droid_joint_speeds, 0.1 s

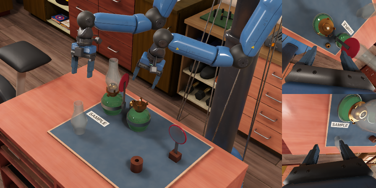R joints 18 18 86 14 -92 -38, 577 -323 985, 26 18 -95, -37 92 7, 66. L joints -43 9 98 5 -93 -103, 406 -116 986, 12 -24 -96, 53 -81 27, 78. Torso joints 829. Base. Camera 1351 814 1897, -57 -57 -60, -74 67 6

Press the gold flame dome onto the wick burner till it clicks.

[-0.33, 0.08, -0.37, 0.19, 0.65, -0.23, 0.30, -0.13, -0.44, -0.02, 0.07, 0.96, 1.62, 0.36, 0.000, 0.000, 0.000, 0.00]
